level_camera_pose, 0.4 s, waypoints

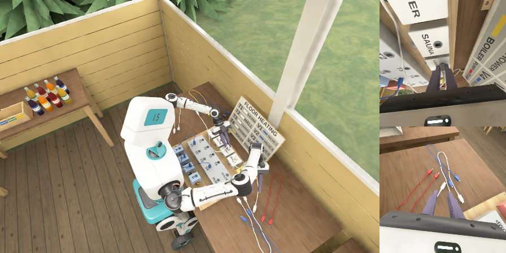R 280 1281 467, -2 77 -64, -100 0 4, 33. L 154 1316 795, 31 76 -57, 88 0 47, 15. Base. Camera 1383, -7 80 60, 100 8 0
R570820367498577436400500504033 L538829449531576443588500547015 B500500500

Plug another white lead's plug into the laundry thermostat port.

L538833449530577443588500547000
